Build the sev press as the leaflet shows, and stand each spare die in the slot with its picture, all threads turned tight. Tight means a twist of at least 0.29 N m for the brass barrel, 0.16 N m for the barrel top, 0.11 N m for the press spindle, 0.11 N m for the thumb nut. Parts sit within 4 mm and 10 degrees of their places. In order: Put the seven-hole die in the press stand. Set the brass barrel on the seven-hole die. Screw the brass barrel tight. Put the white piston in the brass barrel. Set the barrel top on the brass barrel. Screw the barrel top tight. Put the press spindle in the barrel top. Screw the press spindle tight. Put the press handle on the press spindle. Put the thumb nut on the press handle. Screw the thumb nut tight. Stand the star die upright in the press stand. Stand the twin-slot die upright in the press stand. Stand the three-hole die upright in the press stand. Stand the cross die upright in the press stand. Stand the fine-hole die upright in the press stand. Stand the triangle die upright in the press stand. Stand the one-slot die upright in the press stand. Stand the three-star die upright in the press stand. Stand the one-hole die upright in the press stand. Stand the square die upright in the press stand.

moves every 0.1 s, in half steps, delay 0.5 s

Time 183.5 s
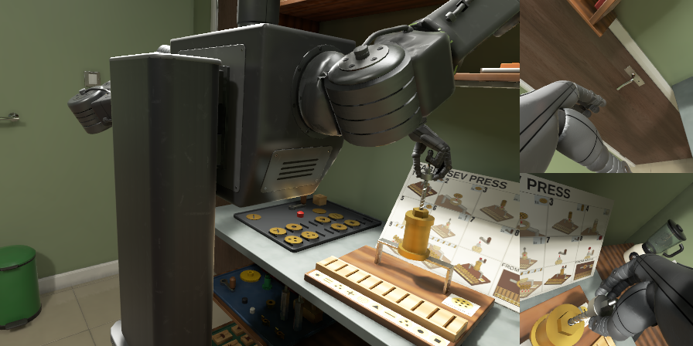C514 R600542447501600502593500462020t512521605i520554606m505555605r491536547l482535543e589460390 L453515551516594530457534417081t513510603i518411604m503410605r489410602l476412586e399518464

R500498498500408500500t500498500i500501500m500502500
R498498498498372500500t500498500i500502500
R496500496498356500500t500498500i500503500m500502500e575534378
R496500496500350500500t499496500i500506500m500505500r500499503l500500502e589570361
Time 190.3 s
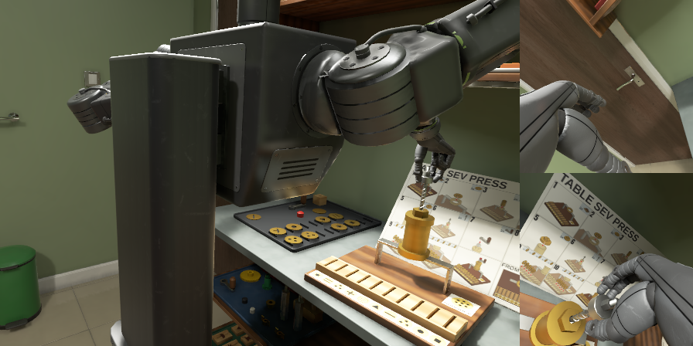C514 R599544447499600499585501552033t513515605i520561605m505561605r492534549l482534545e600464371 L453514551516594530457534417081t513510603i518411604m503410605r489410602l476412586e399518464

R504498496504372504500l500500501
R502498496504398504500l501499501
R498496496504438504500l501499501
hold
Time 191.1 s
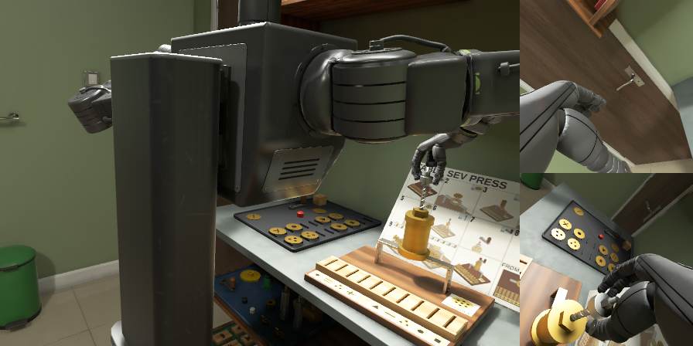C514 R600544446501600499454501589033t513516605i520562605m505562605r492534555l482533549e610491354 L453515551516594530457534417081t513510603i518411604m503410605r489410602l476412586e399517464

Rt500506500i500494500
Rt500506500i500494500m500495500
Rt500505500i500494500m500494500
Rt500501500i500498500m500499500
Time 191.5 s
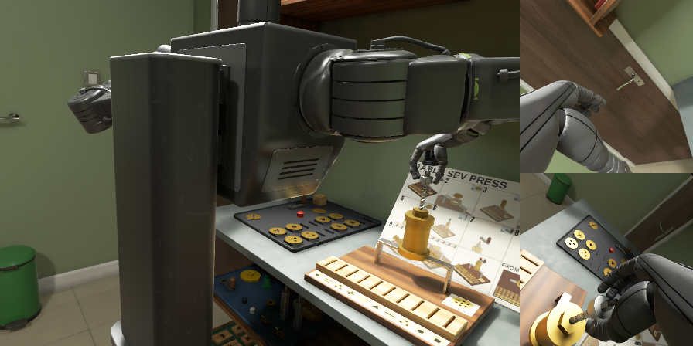C514 R599544446500600500444500583033t513516605i520562605m505562605r492534555l482533550e610493355 L453515551516594530457534417081t513510603i518411604m503410605r489410602l476412586e399518464

Rt500507498i499497499m500497498
Rt501513496i499495498m500495497r500500498l500500498
R500500496t501517495i499493498m500493497
R500500496500516500500r500500497l501500498
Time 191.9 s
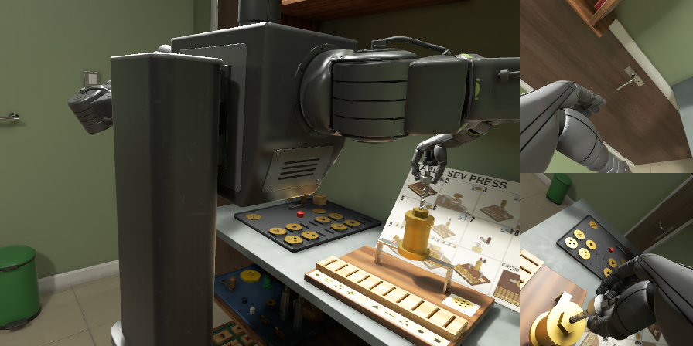C514 R599544446500600500444500583024t513521605i520557606m505557606r492534555l482533550e610493355 L453515551516594530457534417081t513510603i518411604m503410605r489410602l476412586e399518464

R500502498500558500500i498492498m499492498l501500498
R500502498500598500500r500500498
R500502498502620500500t502515496r500500498l500500498
R500502498502624500500e492454499
R502504498502630500500m500492497r500500498l500500498
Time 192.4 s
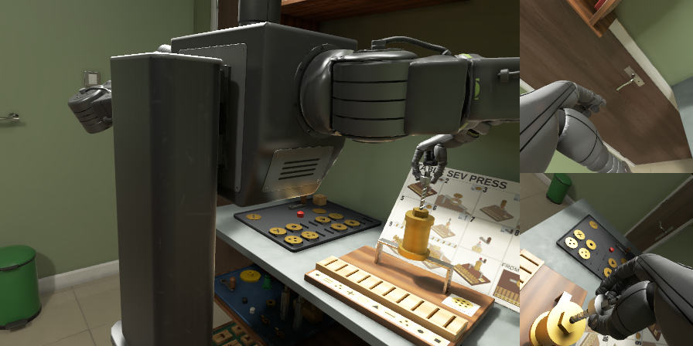C514 R599544446500600500444500583021t513522604i521555605m506556605r492534554l482533548e610493355 L453515551516594530457534417081t513510603i518411604m503410605r489410602l476412586e399518464

R502504500502638500500
R502504500504644500500r500500498l500501498e493482577
R502504498504648498500e478450609
R502504498502648498500e451410637
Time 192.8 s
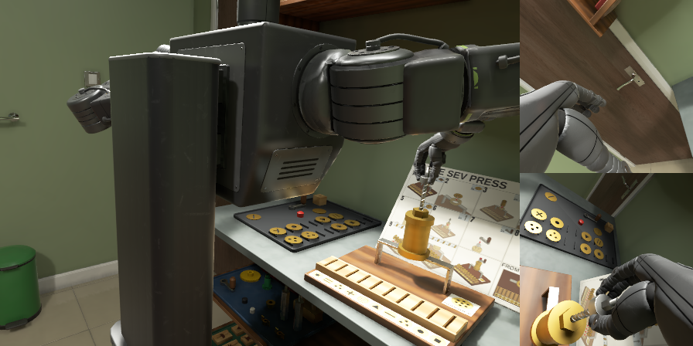C514 R599545446501600499493501600020t513523604i520555605m505556605r492533551l483533546e609486351 L452515551516594530457534417081t513510603i518411604m503410605r489410602l476412586e399517464

R502504498500650496500r500501499l500501499e419384657
R504504496498650496500e395388659
R503502494498648496500e389416645
R503500494498612496500e418454604
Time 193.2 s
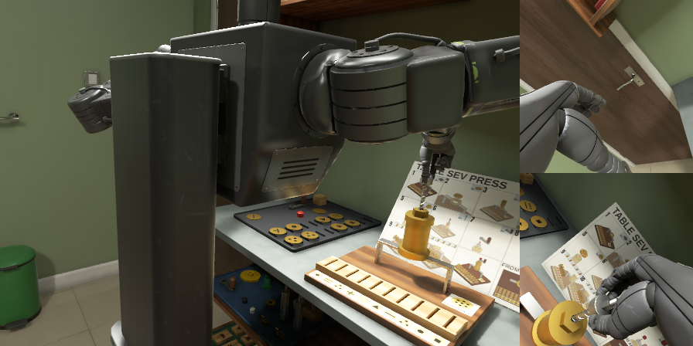C514 R599545447499600499565501576020t513522604i520555605m505556605r492533549l482533544e609482357 L453515551516594530457534417081t513510603i518411604m503410605r489410602l476412586e399517464

R502500496498566498500m500493498r499501499
hold
R501500494500508500500
hold
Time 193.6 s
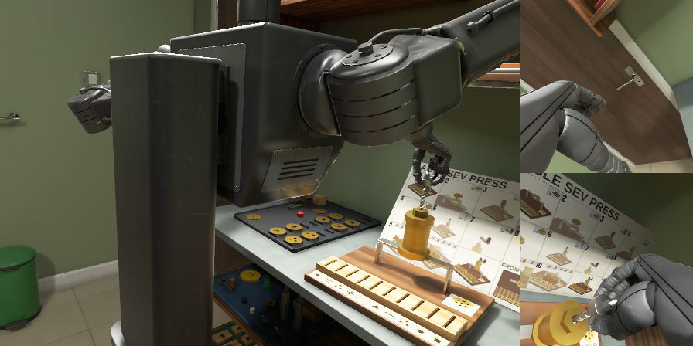C514 R600546447499600501600501502020t513522604i520555605m505556605r492534548l482535543e598466380 L453515551516594530457534417081t513510603i518411604m503410605r489410602l476412586e399518464

hold
hold
Rt501510498i500496499m500497499r500501500
R500500496500494500500t500502500i500499500m500499500r500501500
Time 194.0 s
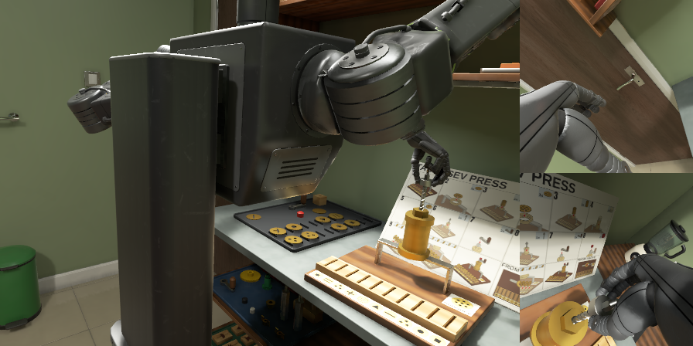C514 R600546447500600500593500464021t512521605i520554605m505555605r491535547l482535543e588461392 L453515551516594530457534417081t513510603i518411604m503410605r489410602l476412586e399517464

R500500496500454500500t500499500i500501500m500501500r500499500
R500500496500408500500t500499500i500502500m500502500r500499500
R500500496500374500500t500499500i500502500m500502500e547498409
R496500496500358500500t499498500i500503500m500503500e571528381
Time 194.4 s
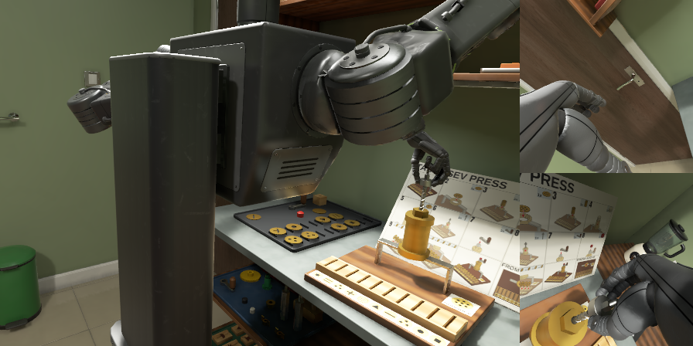C514 R600546447500600500593500463021t513521605i520554605m505555605r491535547l482535543e588461393 L453515551516594530457534417081t513510603i518411604m503410605r489410602l476412586e399517464

R496498496500354500500t499496499i500506500m500505500r500500502l500500501e583562363
R496498496500354500500t499497499r500499503l500499503e577578360
R498498496502354500500t500499500r500501504l500498505e558576370
R500498496502354500500t500501500r500500505e536560394
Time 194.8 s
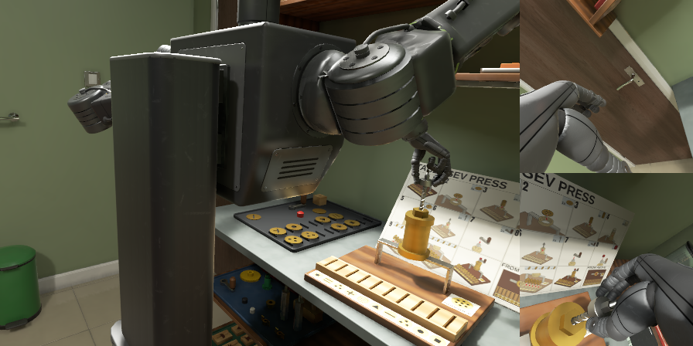C514 R600546447500600500600500492025t513518605i520556605m505557605r491535547l482535543e590459389 L453515551516594530457534417081t513510603i518411604m503410605r489410602l476412586e399517464

R500498496502364500500l500500503
R502496498504374500500r500499503l500500502e519554450
R502494502506380501500r500500502l501500501e525590465
R502496500504378502500l501500501e529626483
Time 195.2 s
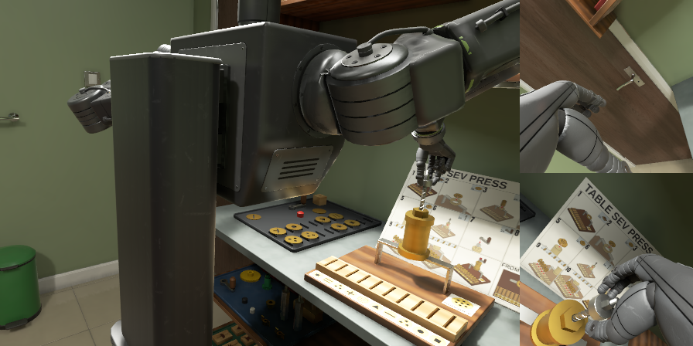C514 R599546447499600499573501568034t513515604i520561605m505561605r492534550l482534545e602466369 L453514551516594530457534417081t513510603i518411604m503410605r489410602l476412586e399517464

R502498498504384504500r500500501l501500501
R501498494504418504500
R498498496
hold
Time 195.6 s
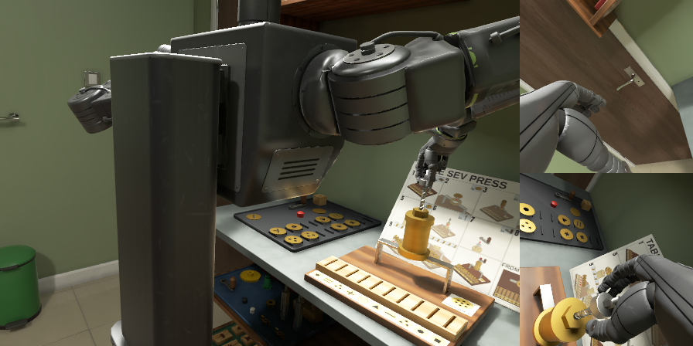C514 R599546446501600497505503600033t513516605i520562605m505562605r492534554l481533549e606475355 L453515551516594530457534417081t513510603i518411604m503410605r489410602l476412586e399517464

R498498496502496500500
R500498496
hold
Rt500501500i500498500m500499500
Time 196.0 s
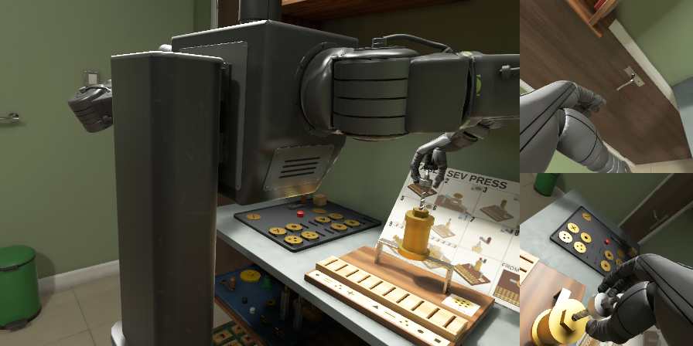C514 R600546446500600499450501586033t513516604i520562605m505562605r492534555l482533550e610492354 L453515551516594530457534417081t513510603i518411604m503410605r489410602l476412586e399517464

Rt500505500i500494500m500495500
hold
Rt500505500i500494500m500495500
Rt500504500i500494500m500495500
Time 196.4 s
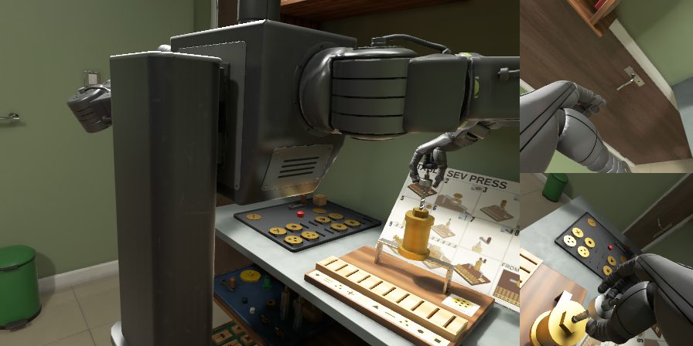C514 R599546446500600500446500584033t513516604i520562605m505562605r492534555l482533550e610493354 L453515551516594530457534417081t513510603i518411604m503410605r489410602l476412586e399517464

Rt500499500i500499500m501497500
Rt500505499i499497499m500498499
Rt501512497i499495498m500496498r500500498l500500498
R500500496t501516496i499492498m500494497
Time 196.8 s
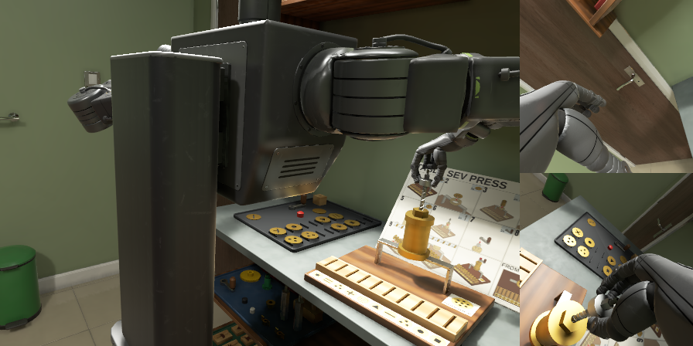C514 R599546446500600500446500584025t513520605i520557606m505558605r492534555l482533550e610493354 L453515551516594530457534417081t513510603i518411604m503410605r489410602l476412586e399517464

R500500496500530500500i499492498m500493497r500500497
R502502498498572500500t501515496i499491497m500492497l501500498e494454480
R500502498500606500500r500500498
R500502498500620500500r500500498l501500498e491446491
R500502498502624500500
R502504498502632500500t503515496i498492498r500500498l500500498
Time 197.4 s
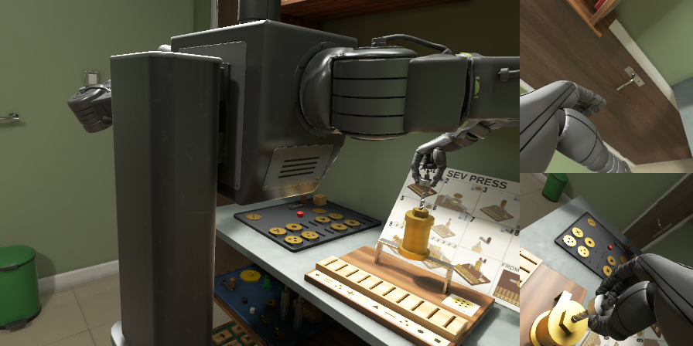C514 R599546446500600500446500584021t513522604i520555606m505556605r492534554l482533548e610493354 L453515551516594530457534417081t513510603i518411604m503410605r489410602l476412586e399517464

R502502498504640500500
R502502498504646498500r500500498e489474592
R502502500504646498500e468432622
R502504498500648496500e436392651
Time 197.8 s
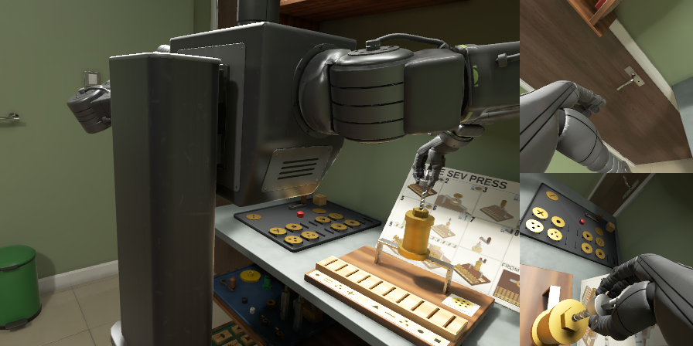C514 R599546446501600498492502600020t512522604i521555605m505556605r492534552l483533546e609485352 L452515551516594530457534417081t513510603i518411604m503410605r489410602l476412586e399517464

R502504498500648496500r500501499l500501499e407380660
R504502496498648496500e390398655
R504502496498638496500e396434635
R504500496498598496500
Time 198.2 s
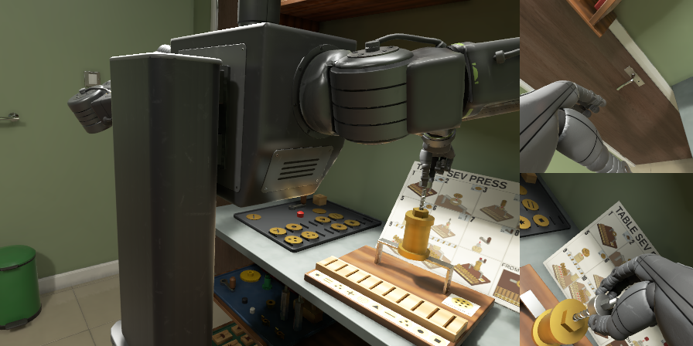C514 R599547447499600499564502577021t513522604i521555605m505556605r492534550l482533544e609483359 L453515551516594530457534417081t513510603i518411604m503410605r489410602l476412586e399518464

R502500496500554498500r499501499l500501499
hold
hold
hold
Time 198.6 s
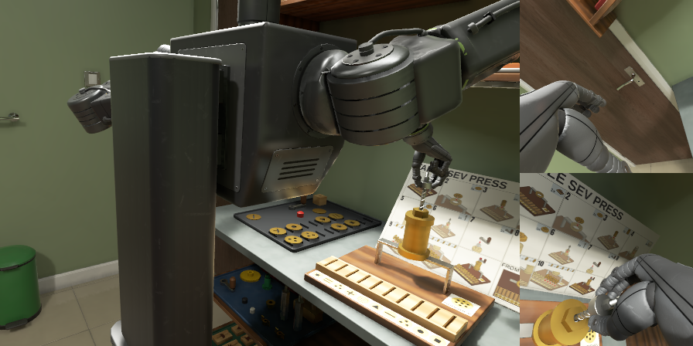C514 R600548447499600500600501504020t513522604i520554605m505556605r492534548l482534544e596465383 L453515551516594530457534417081t513510603i518411604m503410605r489410602l476412586e399518464

Ri499494498m500495498r500501499
Rt502508498i499497499m500497499
R500498498498492500500t500499500i500501500m500499500r500499500
R500498498498458500500t500499500m500501500r500499501e502486482
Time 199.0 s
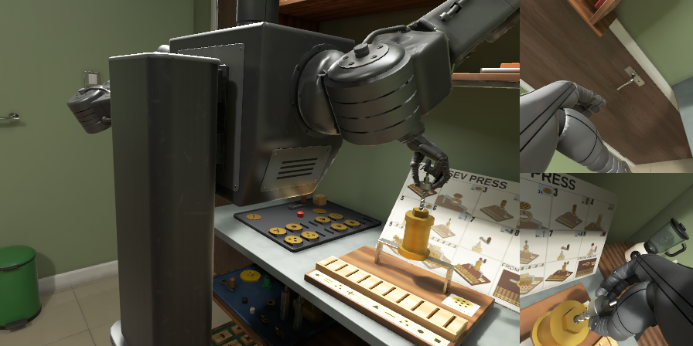C514 R600548447500600501593500462021t512521605i520553605m505555605r491535548l482535543e588462393 L453515551516594530457534417081t513510603i518411604m503410605r489410602l476412586e399517464

R500500498498416500500t500499500i500502500m500502500e523488452
R498500496500386502500t500499500i500502500m500503500
R495500494500372502500t500498500i500504500m500504500e566522393
R495500494500368502500t500497500i500506500m500505500r500500502l500500502e584562373
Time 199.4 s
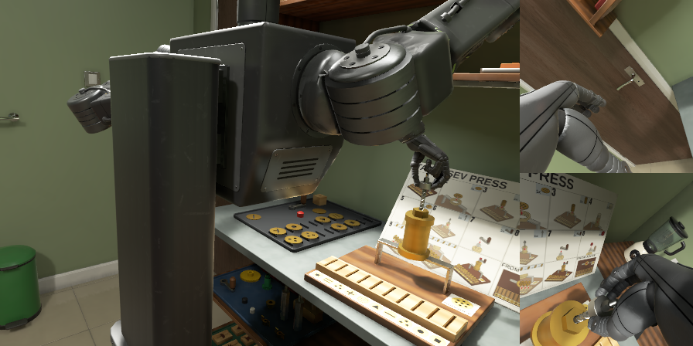C514 R600548447500600501592500462021t512520605i520554605m505555605r491536547l482535542e588462394 L453515551516594530457534417081t513510603i518411604m503410605r489410602l476412586e399517464

R498500496502368500500r500499503l500499502e581576366
R500498496502368500500t500500499l500498505e564578373
R500498496502368500500t500501500r500499505l500499503
R498498496502372500500i500501500e528552411
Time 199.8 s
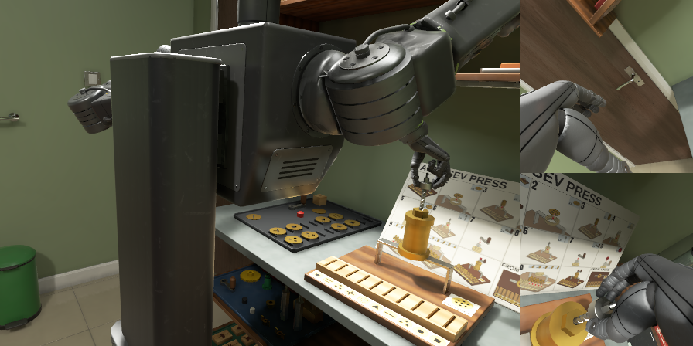C514 R600548447500600500600500497026t513517605i520555605m505557605r491535548l482535542e591460387 L453515551516594530457534416081t513510603i518411604m503410605r489410602l476412586e399517464

R498498496502378500500t500501500l501500501
R500498498504384500500r500500502l501500501e518552454
R502496500504388502500l500500501e521580470
R504496500504386502500l500500501
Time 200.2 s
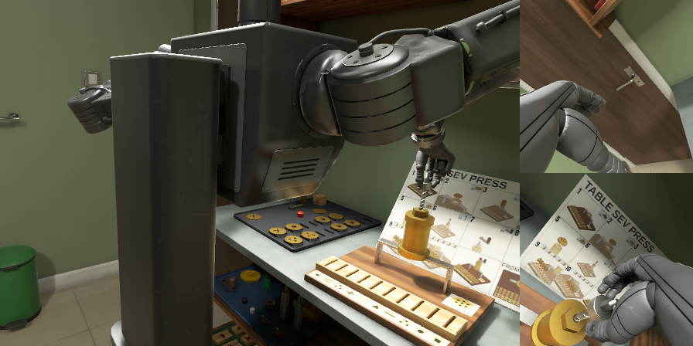C514 R600548447499600499575501566034t513515605i520561605m505562605r491534550l482534545e603469367 L453514551516594530457534417081t513510603i518411604m503410605r489410602l476412586e399517464

R504498496502380504500l500500501
R500498496504388504500l500500501
R496496496504422504500l500500501
hold
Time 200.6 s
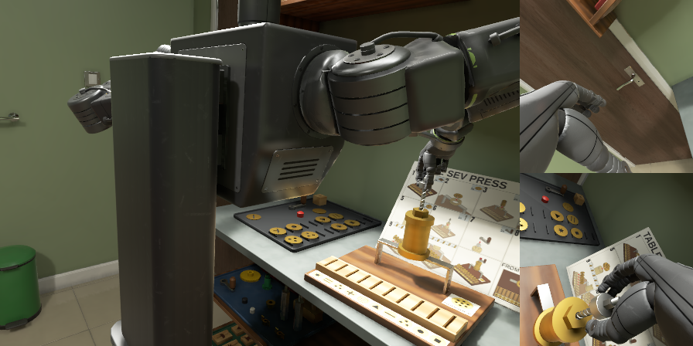C514 R599548446501600498513502599033t513516604i520562605m505562605r491533554l482533548e607476355 L453515551516594530457534417081t513510603i518411604m503410605r489410602l476412586e399518464

hold
Rl501500501
R500500496
Rt500501500i500499500m500499500
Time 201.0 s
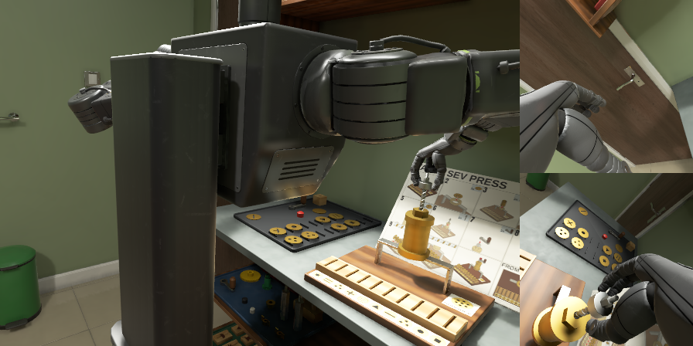C514 R600548446501600498450502587033t513517604i520562605m505562605r492533555l482533549e610491355 L453514551516594530457534417081t513510603i518411604m503410605r489410602l476412586e399518464

Rt500505500i500495500m500495500
hold
Rt500504500i500495500m500495500
Rt500501500i500495500m500495500
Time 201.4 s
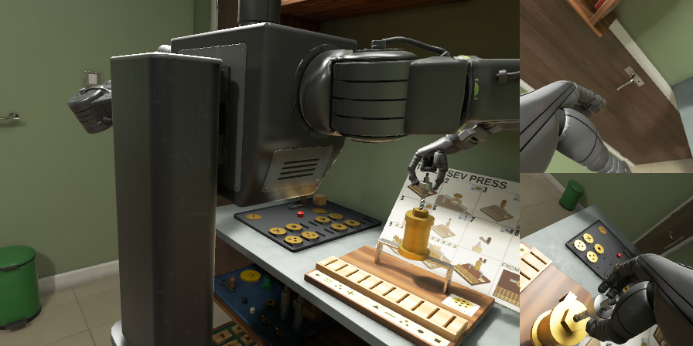C514 R599548446500600500436500577033t513517604i520562605m505562605r492533555l482533550e610494357 L453515551516594530457534417081t513510603i518411604m503410605r489410602l476412586e399518464

Rt500499500i500495500m499500500
Rt500502500i500499500m500499500
Rt501509498i499498499m500496498r500500499l500500499
Rt501513497i499496498m500494498r500500497l500500498
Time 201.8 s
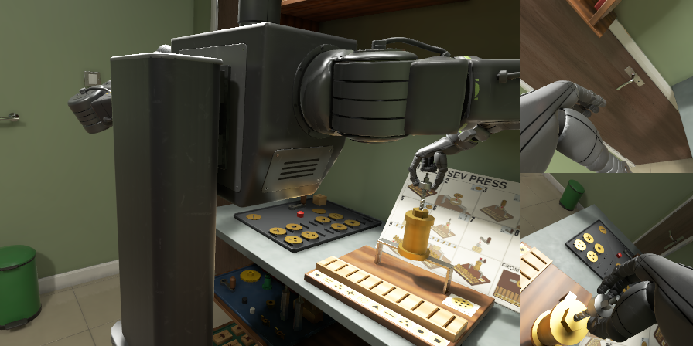C514 R600548447500600500436500577025t513520604i520558605m505558605r492533555l482533550e610494357 L453515551516594530457534417081t513510603i518411604m503410605r489410602l476412586e399518464

Rt501511497m500495498
R500498498500502500500i499494499m500494498l501500498
R500500498500536500500r500500498l501500498
R502502498500582498500t500510498r500500498
R502502498500612498500e491430467
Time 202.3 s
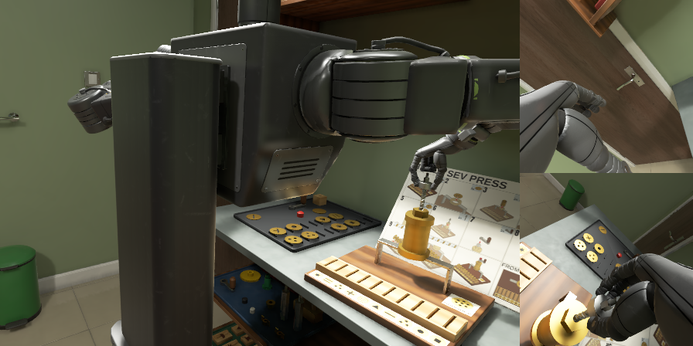C514 R599548447500600500436500577023t513520605i520556606m505556605r492533555l482533550e610494357 L453515551516594530457534417081t513510603i518411604m503410605r489410602l476412586e399518464

R500502496502620500500t500512497i499494498r500500498l500500498
R500504496502620502500t500513497i499493498m500493498r500500498e493462495
R500504498502626502500t501515496m500492497r500500498l500500498
R502502500504636500500i499493498r500501498
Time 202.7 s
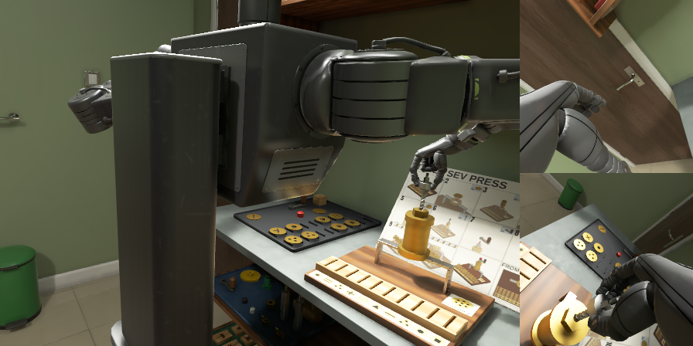C514 R599548447500600500439500580021t513521604i520555605m505556605r492533552l483533547e610494357 L453515551516594530457534417081t513510603i518411604m503410605r489410602l476412586e399518464

R504502500504644498500t503514496l500501499
R502502500504646498500l500501499e486478602
R502502500502646498500e464438630
R502502498500646496500e440406646
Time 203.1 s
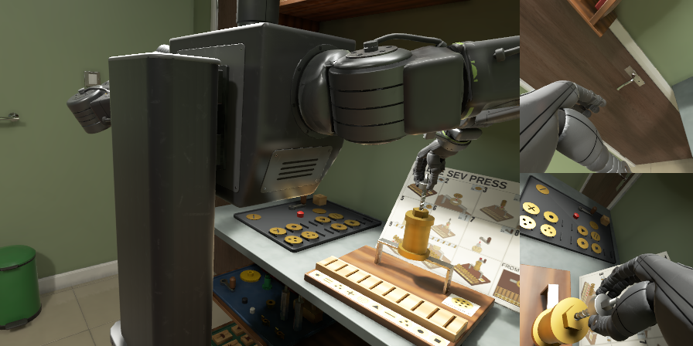C514 R599549446501600498500502600021t512522604i520555605m505556605r492533550l482533545e609483353 L452515551516594530457534417081t513510603i518411604m503410605r489410602l476412586e399518464

R502502496498646496500t503515496r500501499l500501499e416400653
R502500496498630496500e412418633
R502500496500588496500
hold
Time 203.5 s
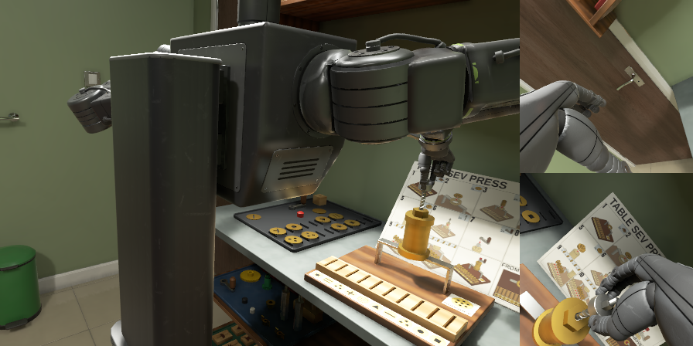C514 R600549447499600499571501571021t512522604i520555605m506556605r492534548l482534544e609484361 L453515551516594530457534417081t513510603i518411604m503410605r489410602l476412586e399517464

Rt504516496m499493498r499501500
hold
R502498496498502500500
hold
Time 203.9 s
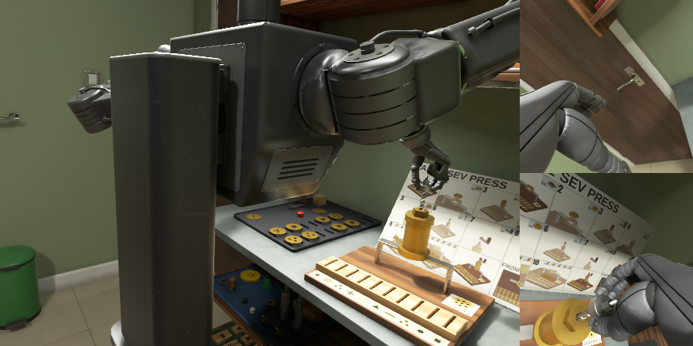C514 R600550447499600500600501498021t512521604i520554605m506555605r492535547l482535543e598469384 L453515551516594530457534417081t513510603i518411604m503410605r489410602l476412586e399517464

hold
Rt503514497i499495499m500495498e491492507
R502500498500494500500t501506499i500498499m500498499
R502500498500454500500t500499500i500501500m500501500e500478478
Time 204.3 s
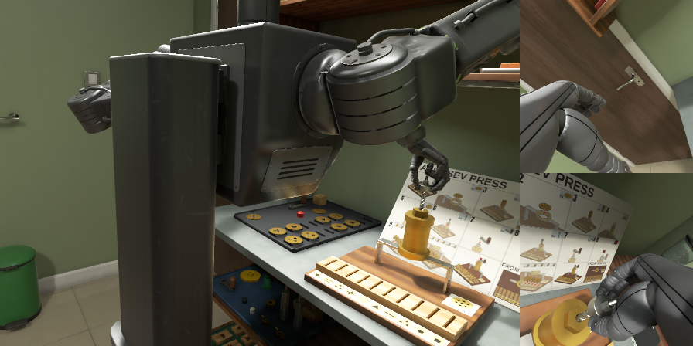C514 R600550447500600501598500479021t512521604i520554605m505555605r491535547l482535543e594466389 L453514551516594530457534417081t513510603i518411604m503410605r489410602l476412586e399517464

R500500498500408502500
R498500496498372502500t500499500i500502500m500502500e551510401
R495500494498358502500t500499500i500503500m500503500e570546373
R497498494500354500500t500497499i500506500m500505500e571570361
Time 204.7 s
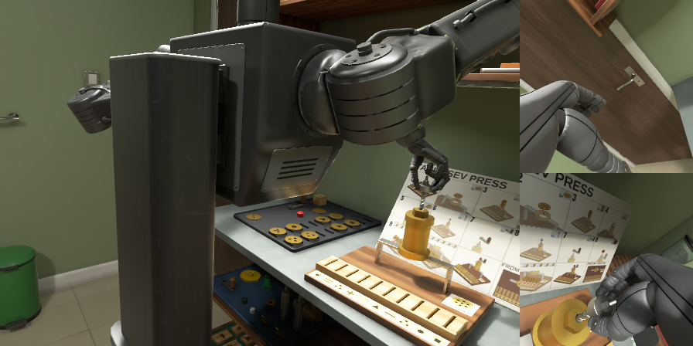C514 R600550447501600500598499478021t512521604i520554605m505555605r491536547l482535543e594466389 L453515551516594530457534417081t513510603i518411604m503410605r489410602l476412586e399517464

R497498494502354500500m500505500r500499504l500499501e554568370
R497498494502362498500t500499500i500504500r500499503l501498504e536558392
R498498496502370500500r500499506l500499503
R500498498502380500500l501499505e511526451
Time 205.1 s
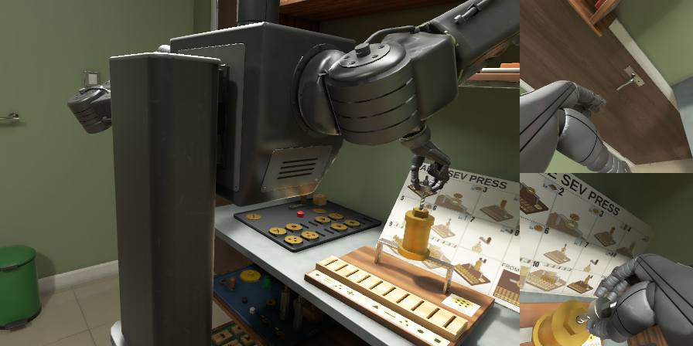C514 R600550447500600500598500518025t513518605i520555605m505556605r491536547l482535543e596464382 L453515551516594530457534417081t513510603i518411604m503410605r489410602l476412586e399517464

R502496500504386500500t500501500r500499504e516558462
R502496500506390501500r500500502l501499503e523600470
R502496498504384502500
R501498494502374504500l500500501
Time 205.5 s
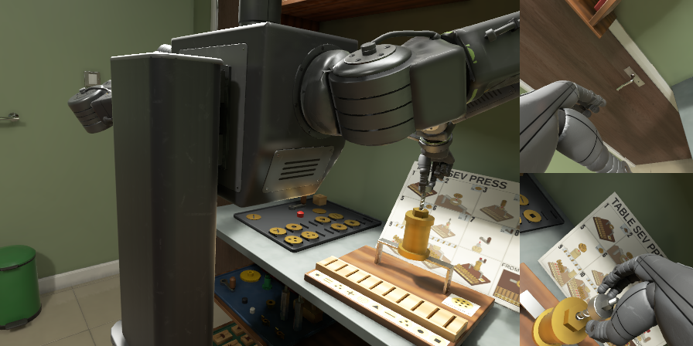C514 R600550447499600499554502584033t513515604i520561605m505562605r491535550l482534544e606474361 L453514551516594530457534417081t513510603i518411604m503410605r489410602l476412586e399517464

R500496496504394504500
R496496498504432504500
hold
hold
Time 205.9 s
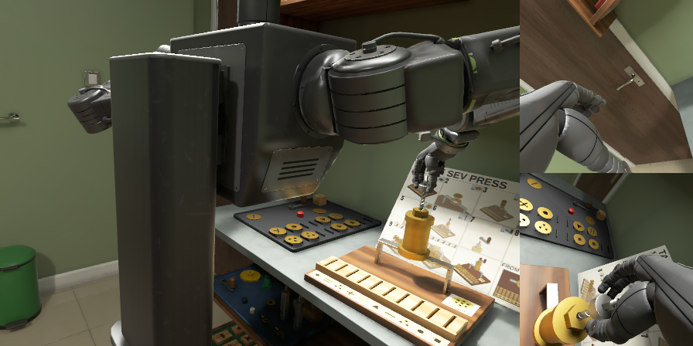C514 R599550447501600498490502599033t513516604i520562605m505562605r491534555l482533549e608482354 L453515551516594530457534417081t513510603i518411604m503410605r489410602l476412586e399518464

hold
hold
Rt500504500i500497500m500496500
Rt500505500i500496500m500495500
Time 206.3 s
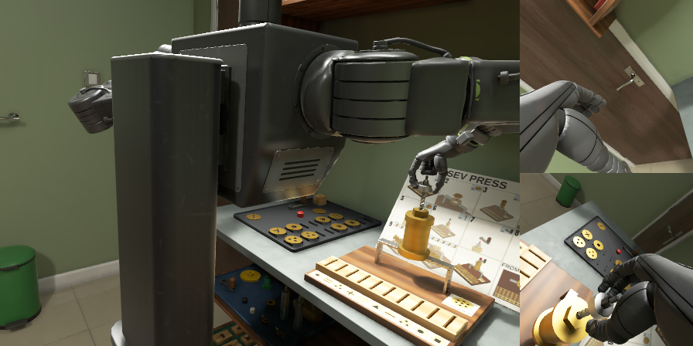C514 R600550446500600500436500577033t513516604i520562605m505562605r491534555l482533550e610495357 L453515551516594530457534417081t513510603i518411604m503410605r489410602l476412586e399518464

Rm500495500
Rt500504500i500496500m500495500
Rt500499500i500496500m500495500
Rm501500500
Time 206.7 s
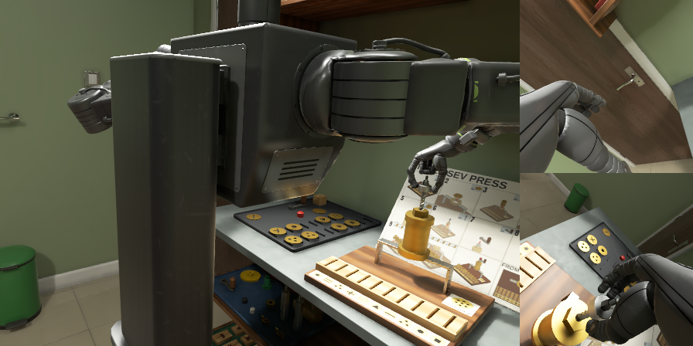C514 R599549446500600500433500574033t513516604i520562605m505562605r491534555l482533550e610496358 L453515551516594530457534417081t513510603i518411604m503410605r489410602l476412586e399518464

Rt500502499i500501500m500499499
Rt500508498i499499499m500496498l500500499
Rt501514497i499495499m500493498r500500497l500500498
Rt501516496i499493498m500492497l501500498
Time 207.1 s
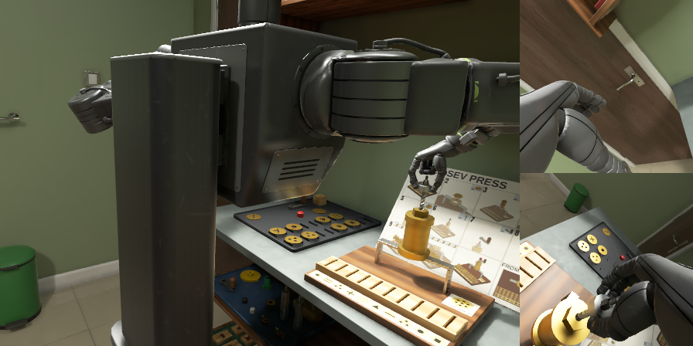C514 R599550447500600500433500574024t513520605i520557605m505557605r491534555l482533550e610496358 L453515551516594530457534417081t513510603i518411604m503410605r489410602l476412586e399518464

R500500496500514500500m500492497l501501498
R500502498500556498500t500511498i499496499m500493498r500500498l501501498
R502502498500596498500t500509498m500494498r500500498
R502502498500618498500t501510498r500500498l500500498
R500504496502622502500t501512497i499495499m499493497r500500498l500500498
